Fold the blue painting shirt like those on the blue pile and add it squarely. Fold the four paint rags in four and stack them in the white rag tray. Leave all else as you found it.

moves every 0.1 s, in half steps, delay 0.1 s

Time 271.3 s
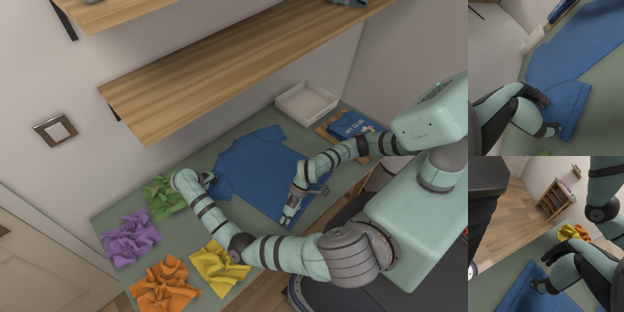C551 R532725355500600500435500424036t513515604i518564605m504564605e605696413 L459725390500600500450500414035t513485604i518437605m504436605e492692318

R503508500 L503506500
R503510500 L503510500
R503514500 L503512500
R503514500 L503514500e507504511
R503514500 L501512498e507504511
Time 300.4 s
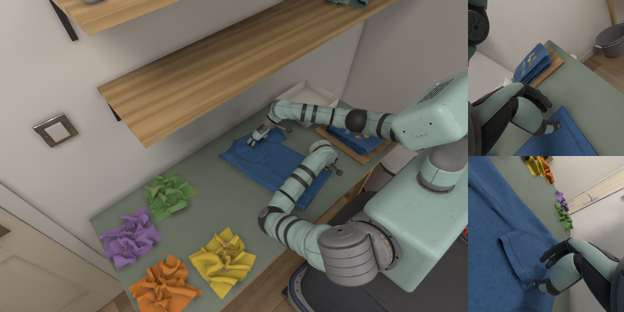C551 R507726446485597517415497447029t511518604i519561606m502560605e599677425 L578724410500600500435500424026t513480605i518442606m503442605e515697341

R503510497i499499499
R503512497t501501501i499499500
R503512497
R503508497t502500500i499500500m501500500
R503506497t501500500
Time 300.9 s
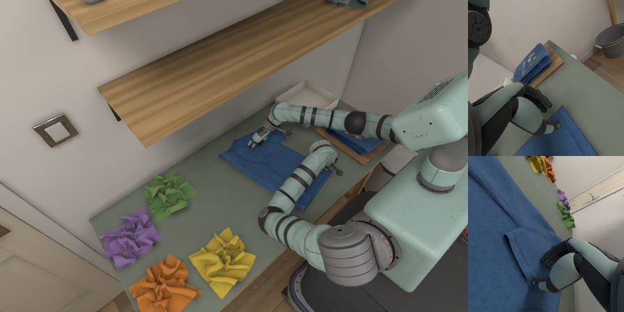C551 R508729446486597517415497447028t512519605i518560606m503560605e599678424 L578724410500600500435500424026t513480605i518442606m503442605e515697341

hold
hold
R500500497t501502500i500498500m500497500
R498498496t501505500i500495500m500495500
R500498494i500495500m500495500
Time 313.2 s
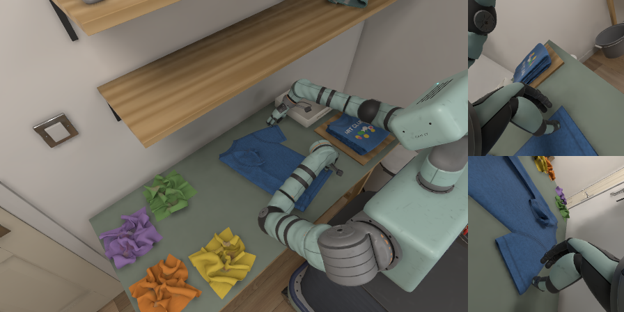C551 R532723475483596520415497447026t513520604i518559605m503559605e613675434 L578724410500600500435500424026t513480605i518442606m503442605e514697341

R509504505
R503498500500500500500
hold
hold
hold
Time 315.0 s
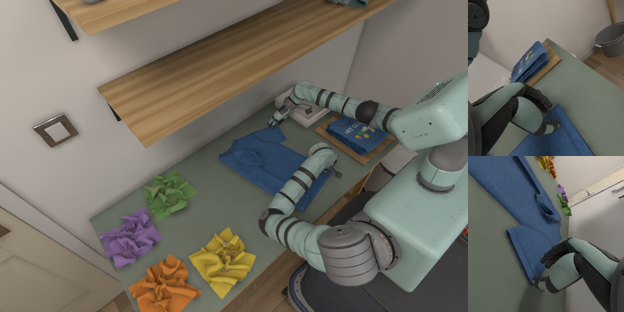C551 R532728476484597520415496448026t513520604i518559605m503559605e611675433 L578729410500600500435500424026t513480605i518442606m503442605e515699339

R501510493 L500512497
R501508493 L498508499
R501504496 L498504499
Rt500503500i500498500m500499500
R503500497t501509498i500495499m500497499
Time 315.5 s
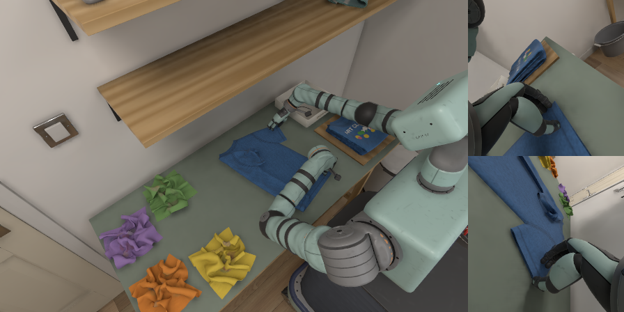C551 R532731475484597520415496448026t512520604i517558605m503559605e610676432 L578731409500600500435500424026t513480605i518442606m503442605e515700338

Rt501514497i500492498m500495499 Li499500499
Rt501511497
Rt500503500i500496500m500498500
Rt500498501i500500501
Rt500495502
hold
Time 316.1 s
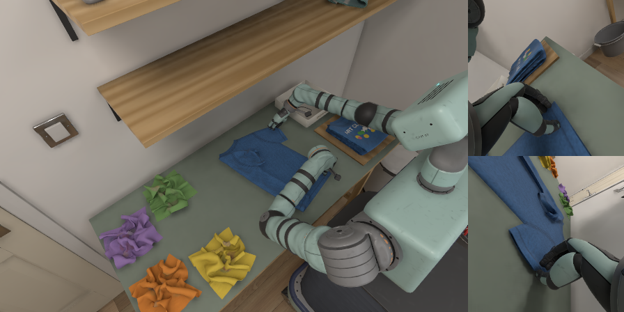C551 R532731475484597520415496448010t513530602i517552604m503555604e610676432 L578731409500600500435500424025t513480604i517442605m503442605e515700338

Rt500497501m500500501 Li501499500
R500498497t500507498i500495499m500497500 Lt500495500i501503500m500505500
R498498496t502520493i500488496m500492498 L498504496
R500498494t504529485i500481491m501488495 L497504495
R500498494t503524487i499482492 Lt500495500i500503501m500505500
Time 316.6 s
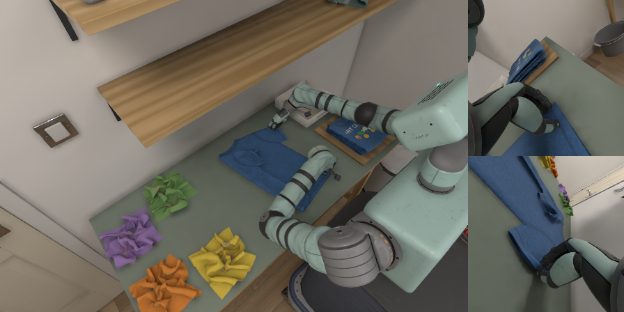C551 R532731475484597520415496448001t515535601i519549603m504549603e610676432 L578731409500600500435500424020t513477605i518444605m503446605e515700338

R500498494t502524487m500492497 L497504497t500495500i500503501m500505500
R500500494 L495504496t500497500i500504500m500505500
R498500493m500493498 L495504496t500501500i500506500m500505500
Rt504523486i495483492m501492497 L495504496t500501500i500506500m500505500
R498500493t505524486 L497504495i500506500m500505500
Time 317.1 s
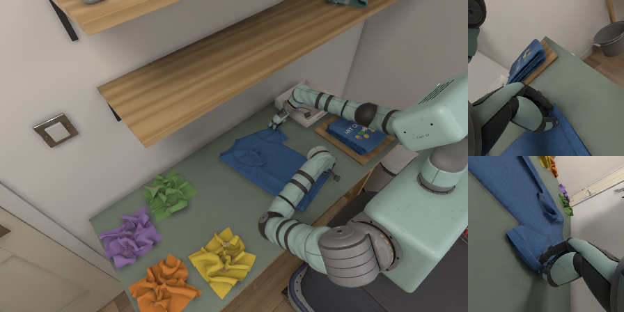C551 R531731474484597520415496448000t512538601i521546603m503546603e610676432 L577731408500600500435500424011t513475604i518449606m503453605e514700337

R496500492t505524486i496482491 L497504495i500507499m500505500
R497498495i498481491m500491497 Li500508499m500506500
Rt506525486 L495504496i500507499m500506500
Ri498480490m501491496 Li500506499m500505500
Rt506526485m501491496 Li500505499
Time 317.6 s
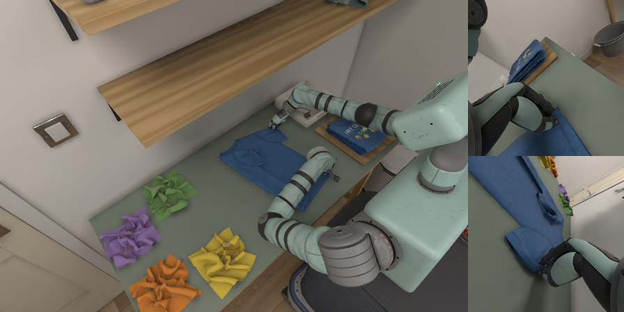C551 R531731474484597520415496448000t511537602i518546604m503546604e610677432 L577731408500600500435500424002t513474604i518458605m503461606e514700337

Ri498480489 Lt501492498i499505498m500503498
Rt506527484 Lt502478492i498513494m501507496
Lt504466484i497520489m501512493
Ri498479489 Lt505465482i497522487m501512492
hold
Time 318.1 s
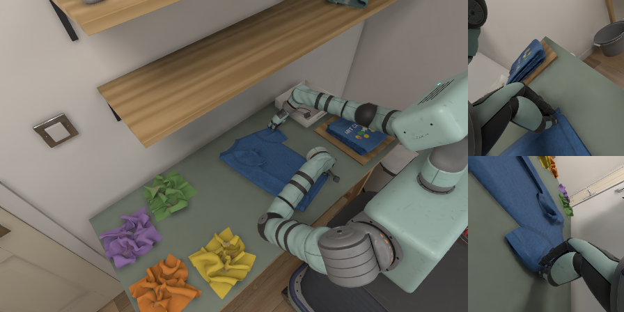C551 R531730473484597520415496448000t511537602i518546605m502545604e610677432 L577731408500600500435500424000t513472604i517461605m504461605e514700337

Rm502490495 Lm501513492
Lt504465481
Li497522486
R500496494 L500500497
R498490493 L498496496
R498480493 L497488495
R496470492 L497480495
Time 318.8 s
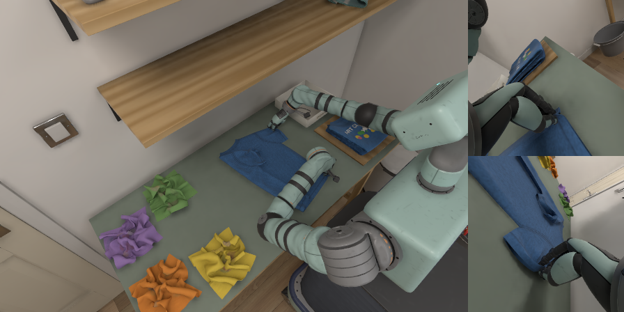C551 R530730473484597520415496448000t511537602i518546605m502545604e611677432 L576730408500600500435500424000t513471604i518461605m503462605e513700337

R495468491e504486508 L498478493
R496474492e500486506 L498482493
R500484494 L498488496
hold
L500496497
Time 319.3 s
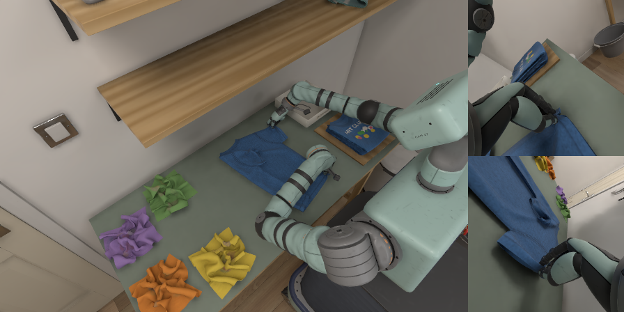C551 R529724472484597520415496448000t511537602i518546605m502545604e612675434 L576726407500600500435500424000t513471604i518460605m503462605e512699337

hold
R501496496
hold
R501494496
R498490493503500500500 L500496497501500498500
R495484491504500498500 L498494496
R493478486505500497500 L497492495503500497500
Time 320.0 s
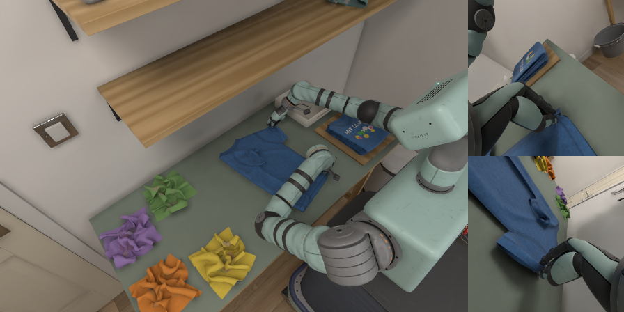C551 R529723471484596521415497448000t511537602i518546605m502545604e613675434 L575726407500600501435501424000t513471604i518460605m503462605e511699337

R489472483508500496500 L498490493504500495500
R485470480508500496500 L498490493505500497500
R482470477508500496500 L496490492505500497500
R481470476509498495500 L495492491504500495500
R479472475509498495500 L495492491505500494500
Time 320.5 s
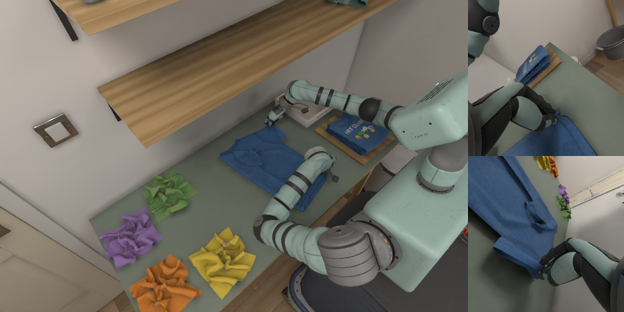C551 R525717467488595528415504448000t511537602i518546605m502545604e613672435 L575724405504600505436506424000t513471604i518460605m503462605e510700333

R478476474509500495500 L495490491507500495500
R478478474509500495500 L493492489505500497500
R479478472509500495500 L493494489504500495500
R478480471509498495500 L493492489504500495500
R475480471511498493500 L492492491505500497500
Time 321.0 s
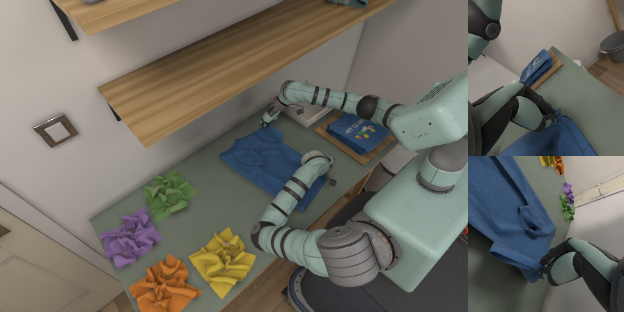C551 R519711461492593537416514448000t511537602i518546605m502545604e609669435 L573723403508599509436512424000t513471604i518460605m503462605e507701329

R473482467511500493500 L491494489505500497500
R471482466511500493500 L492494488504500495500
R473486467511498493500 L492496488505500494500
R474490468511498493500 L493496486507500495500
R476492469508500494500 L492496488505500497500
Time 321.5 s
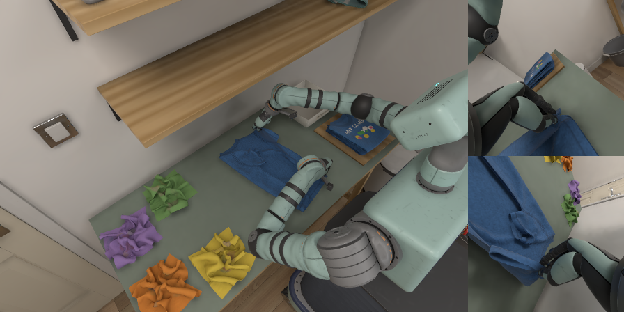C551 R511707452497589546418524449000t511537602i518546605m502545604e601666432 L571722401512598514437519425000t513471604i518460605m503462605e505703323

R476496469508498494500 L492498488504500495500
R477502468511498493500 L493498489505500494500
R479506469511498493500 L492500488507500495500
R478510471511498493500 L492502488507500495500
R478512471511498493500 L493502489507500495500e499508473
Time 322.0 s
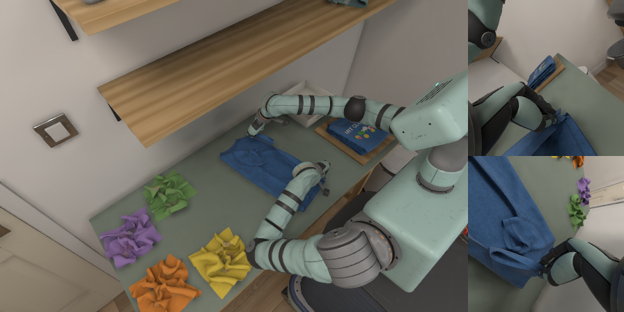C551 R505708445502584554420534450000t511537602i518546605m502545604e592664426 L568722398517597520438526426000t513471604i518460605m503462605e504704316

R479514472511498493500 L493502489507500495500e501508474
R482516475511498493500 L493502489505500494500e498506475
R484516476509498495500 L493502489504500495500e498504477
R487514478508498494500 L495502491505500497500
R488514480506498492500 L496502492505500497500
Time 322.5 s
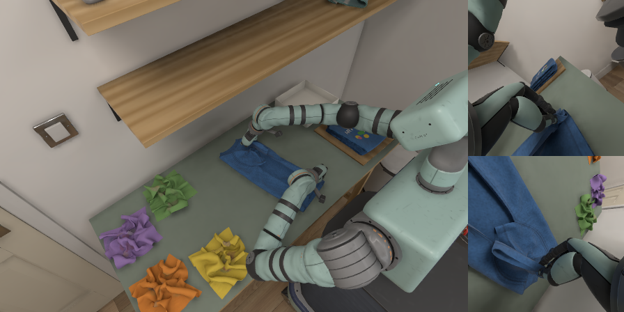C551 R499713438506578562423544453000t511537602i518546605m502545604e585664418 L566723395521595525439532428000t513471604i518460605m503462605e504706308

R489516483508498494500 L496504492505500494500
R490516484508498494500 L495504493505500494500
R492518485506500492500 L497504495505500497500
R492518485506500492500 L498504493505500497500
R493516486506498492500 L498504493505500497500
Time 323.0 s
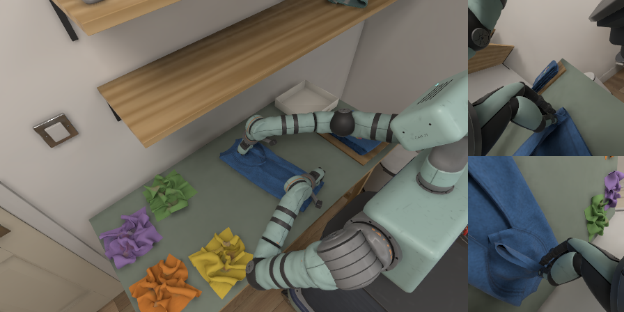C551 R496719434511573567427552455000t511537602i518546605m502545604e577663408 L565725394525592530440539430000t513471604i518460605m503462605e504707303

R498514490507498495500 L498504496
R501510493505500497500 L500502497503500497500
R503506497 L501502498
hold
hold
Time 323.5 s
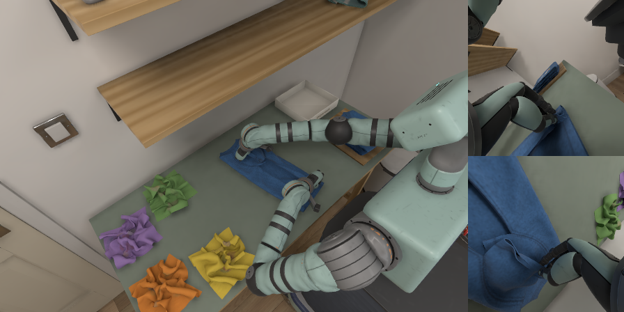C551 R494723432514570570430557457000t511537602i518546605m502545604e573663401 L564726393528591532441542431000t513471604i518460605m503462605e503707301

hold
hold
Re497492497
R508498499 L504498501
hold
hold
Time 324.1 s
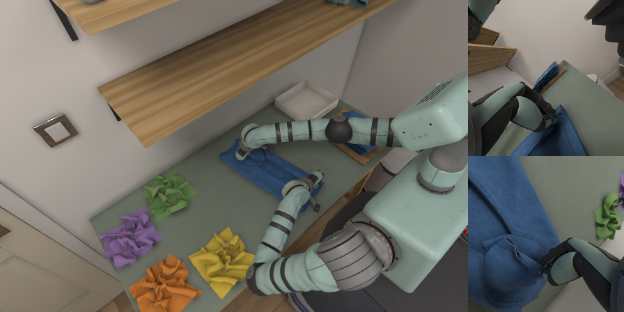C551 R495723432514570570430557457000t511537602i518546605m502545604e574662403 L564726393527591532441542431000t513471604i518460605m503462605e504707301

hold
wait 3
R503496497
R499496492499498504500
R496498489499498507500
R496500486498498509500e504498511 L503500497
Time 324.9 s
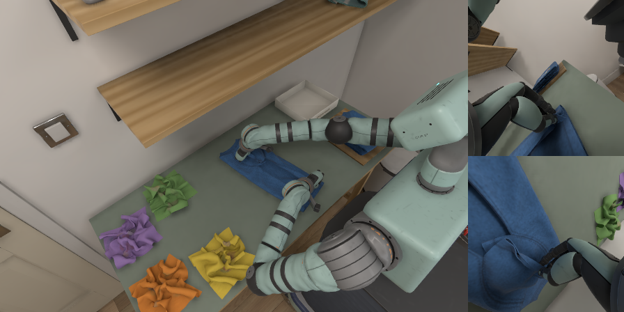C551 R494723431512570570429555456000t511537602i518546605m502545604e574663403 L564726393527591532441542431000t513471604i518460605m503462605e504707301

R493498484497498510500
R490498484497498513500 L503498497
R491500482497498513500 L503498497
R493500484497498510500 L503500497
R496498489496498507500
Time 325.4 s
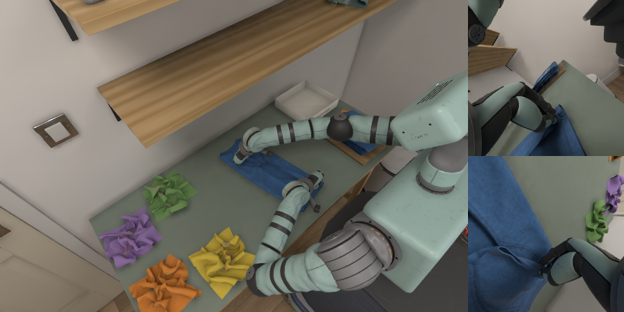C551 R490724427503573568425547454000t511537602i518546605m502545604e576663406 L564727392527591532441542431000t513471604i518460605m503462605e504707300

R499498492498498506500
R501498496
hold
hold
hold
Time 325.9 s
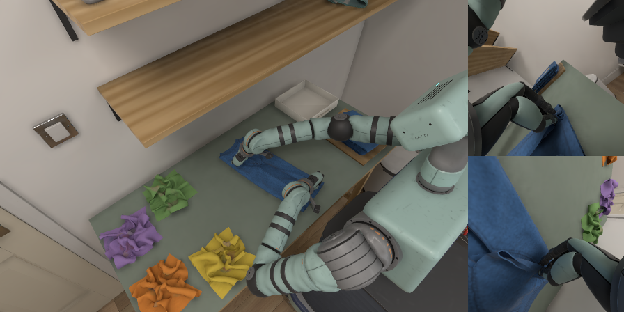C551 R489724426500574567424544452000t511537602i518546605m502545604e576664407 L564727392527591532441542431000t513471604i518460605m503462605e504707300

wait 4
Rt506526485i498480490m502491496 Lt504467483i497522487m502510493
R503494497t504514493i498490495m502498498 L501498498t502479491i499510494m501501497
Rt502494501i499505500m501508501 Lt500498499i500492500m500487500
Rt502482502i500513500m501514501 Lt500510501i501482501m500482501
Rt502480502i500514500m501513501 Lt500513501i503481500m500485500
Rt501485502m500508501 Lm500486500
Rt500494501i500504501 Lt500505500i500495500m500493500
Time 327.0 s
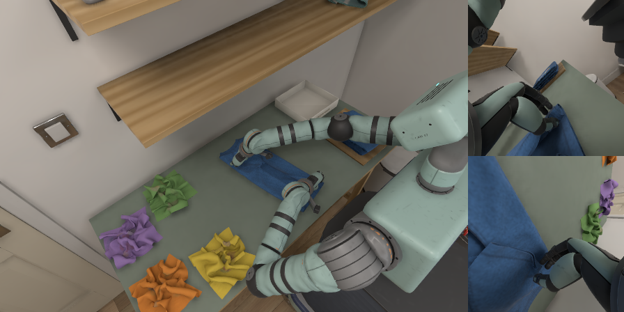C551 R489724425500574567424544452027t513520604i517559605m504560605e576664406 L564727392527591532441542431025t513480604i518441605m503444605e504707300

hold
Rt500501500i500499500
L501496498i500501500
R504494498
L501496498
R501494498
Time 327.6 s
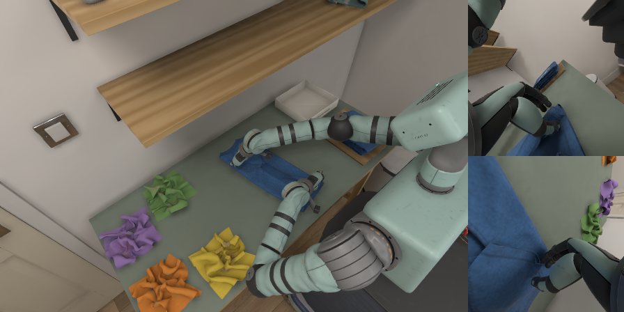C551 R489724425500574567424544452028t513519604i517559605m503560606e576664406 L564727392527591532441542431028t513481604i518440605m503440605e503707300

L501496498
hold
R504494498 L503496497
hold
hold
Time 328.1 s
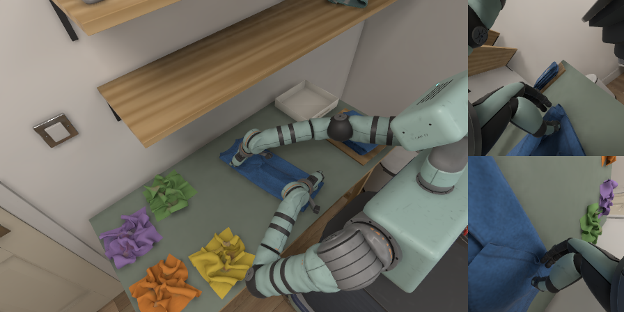C551 R488723425500574567424544452028t513519604i517559605m503560606e576663406 L564727392527591532441542431028t513481604i518440605m503440605e503707299

R501490493500500503500 L497494495499500502500
R496484486499500504500 L490488487496500505500
R497478482498500509500 L485484480495500506500
R497474479497500510500 L482480477492500506500
R504474483492504509500 L484478479491496508500
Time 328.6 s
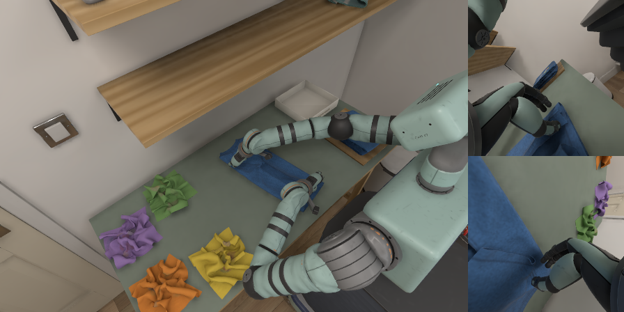C551 R487720422497575567422540452028t513519604i517559605m503560606e577663409 L561724388525592529440538429028t513481604i518440605m503440605e499704298

R512472486489506507500 L487476478491492508500
R515474489489508504500 L488478480491490505500
R517476489489508504500 L489478483491488505500
R519476490489508504500 L490478484492486506500
R522476492488508505500 L492480485492486506500
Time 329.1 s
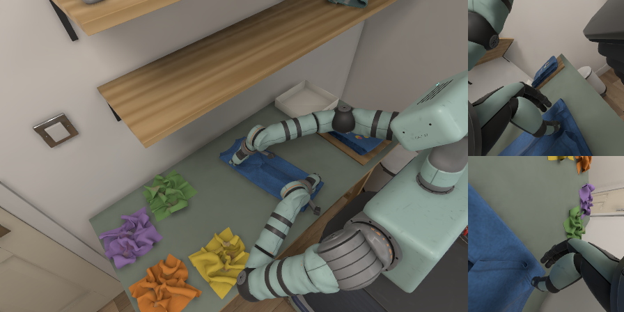C551 R490714418497580559417531454028t513519604i517559605m503560606e581661416 L556719383517596523445528421028t513481604i518440605m503440605e497702296

R528480495488510505500 L495480488492486506500
R531482497487510503500 L496480489493486505500
R531484500490508502500e527494527 L499482492493488505500
R533486501490506502500 L500486494493490505500
R529490503493506502500 L500488497495492503500
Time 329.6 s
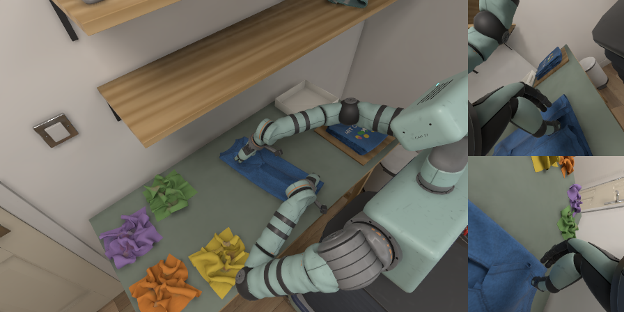C551 R497710417498586551412523458028t513519604i517559605m503560606e589660424 L554714379510598518455520413028t513481604i518440605m503440605e496701298

R523492504496504502500 L501490498496494502500
R514494502497502500500 L504494498499496502500
hold
hold
hold
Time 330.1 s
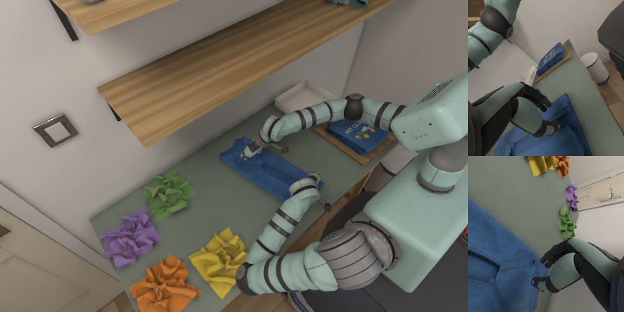C551 R501709418499588548411521459028t513519604i517559605m503560606e591660426 L554713379508598516458518411028t513481604i518440605m503440605e496701300

hold
R503498500
R500498500
R500498500
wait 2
L502498501
L499498504 B498500500
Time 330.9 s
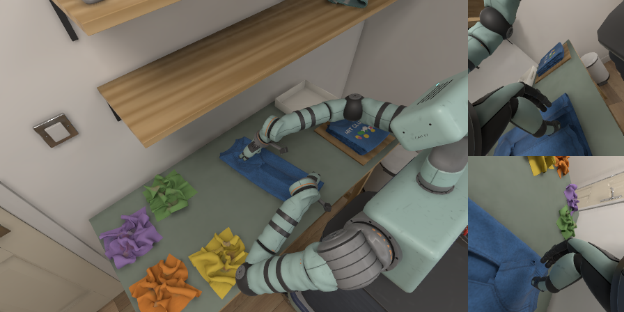C551 R500709418499588548411521459028t513519604i517559605m503560606e591661426 L554713379508598516458518411028t513481604i518440605m503440605e496701300

L495496509 B495500500
L494496510 B492500501
L493496512 B490500501
L490496518 B488500501
L488498521 B486500501
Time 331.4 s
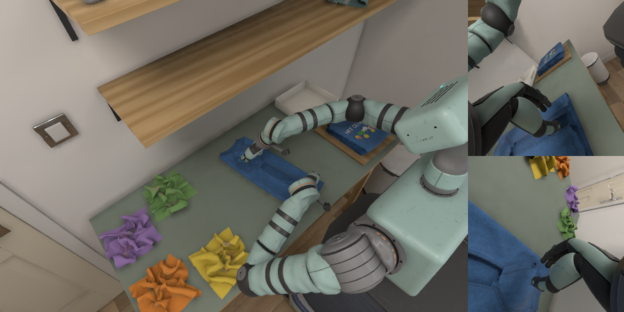C551 R502709415499588548411521459028t513519604i517559605m503560606e594661423 L554713379508598516458518411028t513481604i518440605m503440605e498700298

L486498522500502500500e497496513 B486500501
L485498524 B486500501
L485498524 B485500501
L486496522 B485500501
L489496519 B487500501
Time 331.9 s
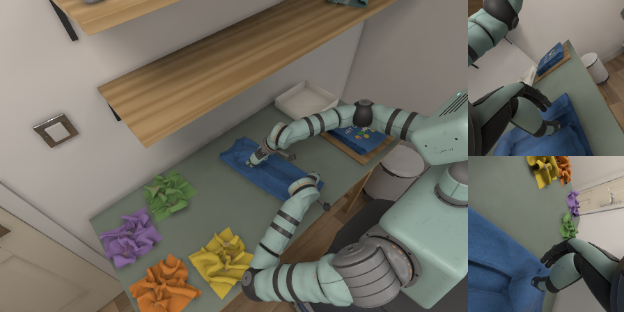C551 R507709408499588548411521459028t513519604i517559605m503560606e598661416 L554713379508598516458518411028t513481604i518440605m503440605e501698295

L490496518 B489500500
L490498515 B491500500
L493498512 B493500501
L496498507 B495500501
hold
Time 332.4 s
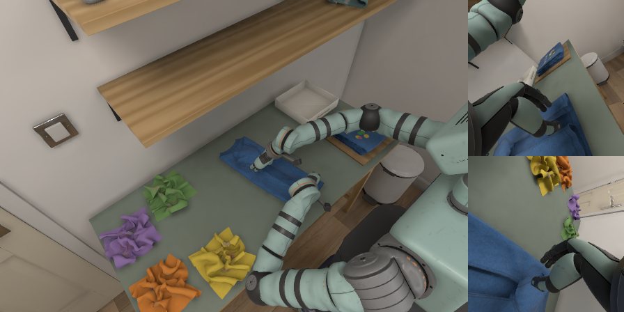C551 R510709404499588548412521459028t513519604i517560605m503560606e601661412 L554713379508598516458518411028t513481604i518440605m503440605e504697293

hold
hold
R513498503499502502500t500498500i500502500m500501500 L501498498500498500500t500502500i500498500m500498500
R526496506496506502500 L501500496500494500500
R538494511492510504500m500501500 L500502494499490502500
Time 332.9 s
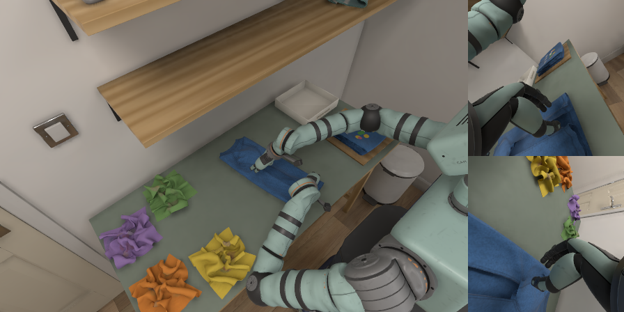C551 R512710404499588547411520459030t513518604i517560605m503561606e603661414 L554714379508598516459518410030t513482604i518440605m503439605e504698292

R545496514491512505500 L500504494499486502500
R552500515489512504500 L500506494500484500500
R557500513486514504500 L498506493500484500500
R559500510486516504500 L496506492499484502500
R559500508488516505500 L498506490497482500500
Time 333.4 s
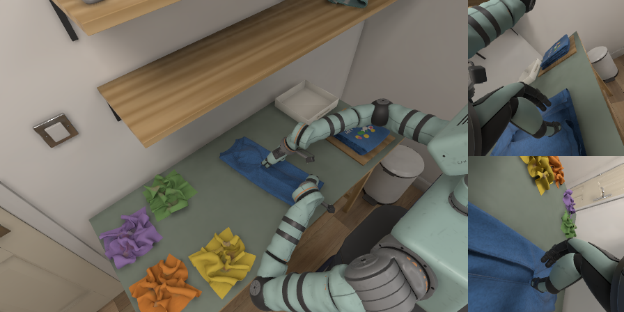C551 R525710408500593538406513469031t513517604i517561605m503561606e618664423 L553716377505599516472517406032t513483604i518438605m503438605e507701289

R557500504488516505500 L498506490497482500500
R555500499488514505500 L496506492499482502500
R552502497486514504500 L496506492499482502500
R551504496486516504500 L496506492500484500500
R550504493488516505500 L496506492500484500500
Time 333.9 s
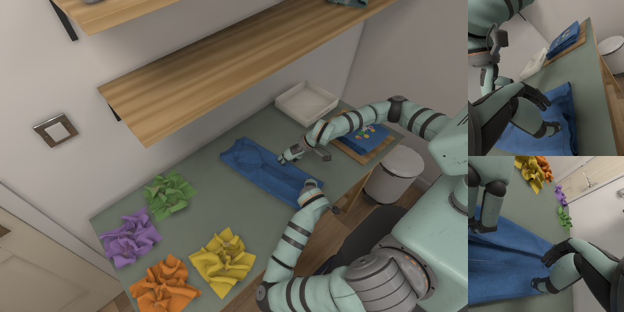C551 R540711408500597526402504482031t513517604i517561605m503561606e633667427 L551718375503599515488515402032t513483604i518438605m503438605e511705287

R547504490488514505500 L496506492499482502500
R546506486488514505500 L496506492499482502500
R544508482486514507500 L496506492499484502500
R544512479488512508500 L498506490499484502500
R546518476488510508500 L496506492499482502500
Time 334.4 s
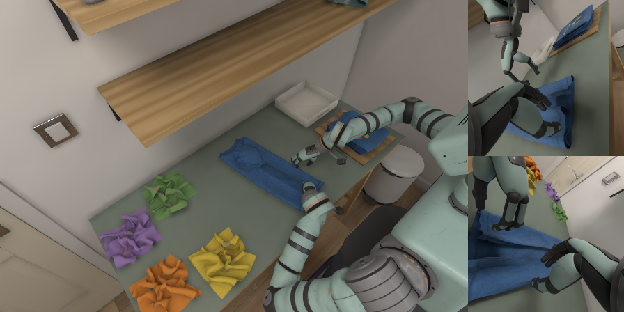C551 R553713405496599514400497496031t513517604i517561605m503561606e647671428 L550721373500599514504514401032t513483604i518438605m503438605e516709285

R547524472488510508500 L496506492498482499500
R547528469488510508500 L498508490498482499500
R541528469489510507500 L496506492499484502500
R536526470492510506500 L498504493499486502500
R529520475493506505500 L497504495499490502500
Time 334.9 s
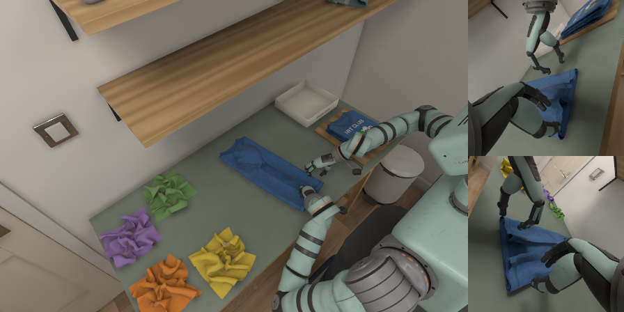C551 R565721397490599504401489506031t513517604i517561605m503561606e661680423 L549723371498599513521513403032t513483604i518438605m503438605e522712283

R520512480495504503500 L498502496500494500500
R509506489 L500500497500496500500
hold
hold
hold
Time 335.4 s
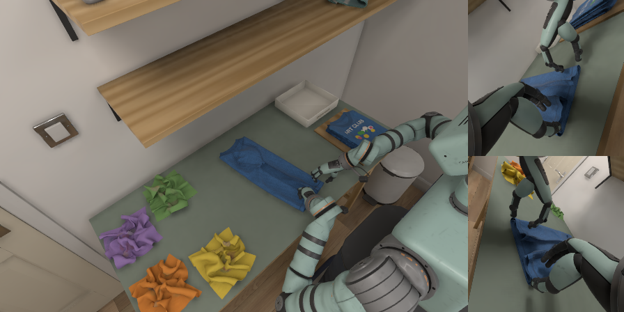C551 R568724394488599501401488509031t513517604i517561605m503561606e664682421 L548724371497599512525512404032t513483604i518438605m503438605e523713283

hold
hold
R500498497 L500496497
hold
L500498497
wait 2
R501502498 L501502498
R501508498 L501508498
R500514497 L500514497
